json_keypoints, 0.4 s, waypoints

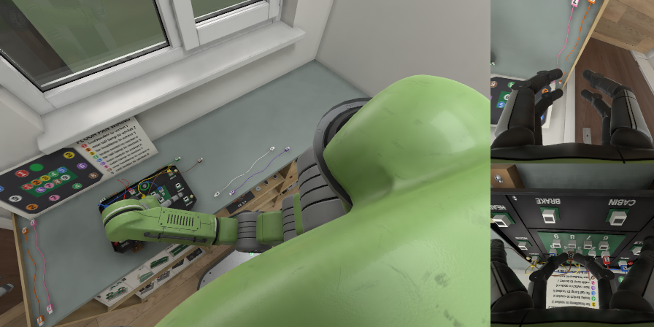R 441 96 58, 44 -7 -90, 0 100 -7, 126, tips 18 -102 129, 18 103 128, -18 8 144, -18 -14 147. L 426 495 147, 48 13 -87, -27 96 0, 30, tips 18 23 147, 18 -23 146, -18 -23 147, -18 23 147. Base. Camera 85 -38 733, 39 -29 -87, -60 -80 0
{"right": {"points": [388.1, 103.9, 165.6, 440.4, 23.1, 63.2, 441.0, 168.8, 52.8], "thumb": [18.3, -102.0, 129.1], "index": [18.4, 103.5, 128.0], "middle": [-18.4, 8.3, 144.2], "ring": [-18.4, -14.5, 147.1]}, "left": {"points": [368.5, 479.8, 250.8, 419.4, 519.3, 146.6, 432.9, 471.5, 146.9], "thumb": [18.4, 22.8, 146.8], "index": [18.4, -22.8, 146.5], "middle": [-18.4, -23.0, 146.8], "ring": [-18.4, 22.9, 146.6]}, "base": [0.0, 0.0, 0.000]}

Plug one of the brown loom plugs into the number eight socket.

{"right": {"points": [387.9, 104.0, 162.7, 440.3, 23.4, 60.3, 440.8, 169.1, 50.0], "thumb": [18.3, -101.4, 129.6], "middle": [-18.4, -5.1, 137.9], "ring": [-18.4, -2.3, 142.4]}, "left": {"points": [368.7, 480.5, 250.7, 420.0, 519.2, 146.5, 432.7, 471.9, 146.7], "thumb": [18.4, 23.1, 146.9], "index": [18.4, -22.6, 146.9], "middle": [-18.4, -24.1, 146.5], "ring": [-18.4, 22.1, 147.2]}, "base": [0.0, -0.1, 0.000]}
